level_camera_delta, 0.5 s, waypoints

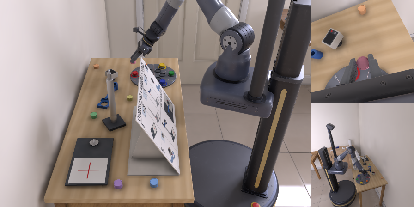R -122 818 1503, -62 79 0, 2 1 100, 28. Base. Camera 898, 0 60 80, 100 0 0

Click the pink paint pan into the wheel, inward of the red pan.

R572505455500507499472 B500500500
